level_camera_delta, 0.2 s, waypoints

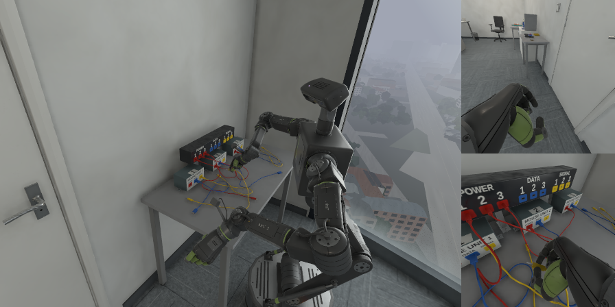R 34 763 1239, -49 86 -15, -4 14 99, 0, tips 18 35 106, 19 56 108, 7 45 64, -10 43 57, -22 42 52. L -104 698 578, -56 77 31, 48 0 88, 12, tips 17 -28 106, 18 -66 108, 7 -44 74, -10 -41 66, -21 -39 60. Base. Camera 1609, 2 46 89, 100 -5 0

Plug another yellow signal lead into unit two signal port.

R510502551498518498499t500503498i501496498m500500500r500500500l500500500 L500500500500500500500t500500500m500500500r500500500l500500500 B500500500
